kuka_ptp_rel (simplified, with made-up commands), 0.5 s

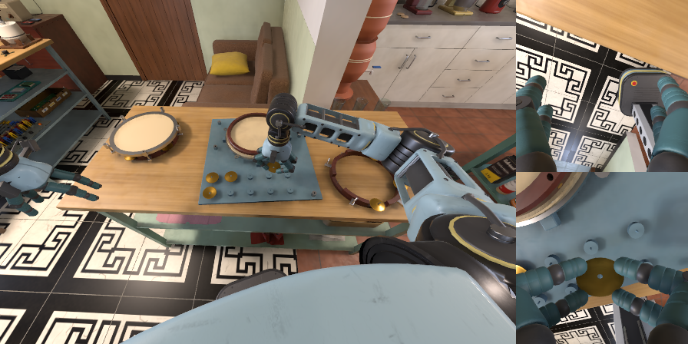R joints 62 48 -66 111 -106 98 4, 440 -180 78, 0 1 -100, -59 -81 -1, 23, tips 18 -20 109, 19 18 109, -19 18 110, -19 -22 109. L joints 111 73 -110 100 -84 89 -65, 461 387 153, 0 0 -100, 0 -100 0, 112, tips 19 66 131, 19 -66 131, -19 -66 131, -19 66 131. Torso joints 678. Base. Head -18 54. Camera 123 -21 548, 55 -18 -82, -30 -95 0

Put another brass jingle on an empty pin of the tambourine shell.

R: PTP_REL {A1 -3.93, A2 17.64, A3 4.91, A4 -7.15, A5 4.84, A6 -6.18, A7 -5.93}
R: GRIP(8.0)
L: PTP_REL {A1 -0.03, A2 -0.06, A3 -0.01, A4 -0.08, A5 0.02, A6 -0.02, A7 -0.03}
